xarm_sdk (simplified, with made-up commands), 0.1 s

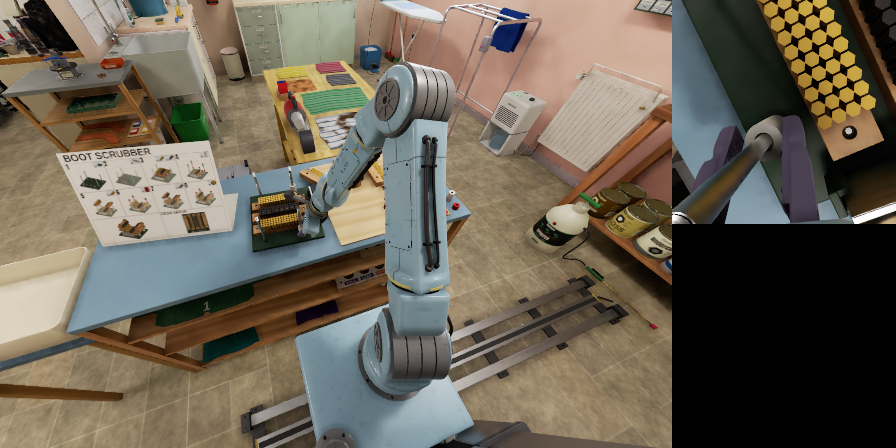R 504 111 51, 18 52 -84, 94 -33 0, 30. Base. Head -19 52. Camera 11 160 665, 59 -20 -78, -32 -95 0
arm.set_servo_cartesian([503.7, 110.7, 51.4, -179.8, -33.1, 70.4])
arm.set_gripper_position(350)
base.move(0.0, 0.0, 0.0)
head.move(-18.8, 51.6)

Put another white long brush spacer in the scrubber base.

arm.set_servo_cartesian([504.1, 110.6, 57.4, -179.8, -33.0, 70.4])
arm.set_gripper_position(420)
base.move(0.0, 0.1, 0.0)
